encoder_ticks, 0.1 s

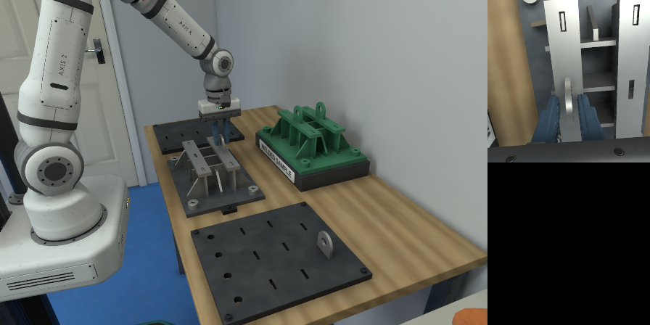R joints -26 17 118 0 45 108, 454 190 112, -1 0 -100, -99 -14 1, 20. Torso joints 484. Base. Camera 337 -709 527, 17 86 -48, 98 -22 -3
1755,2238,3396,2049,2561,3273,20,484,0,0,2048

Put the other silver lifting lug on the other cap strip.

1764,2209,3378,2049,2609,3264,20,484,0,0,2048
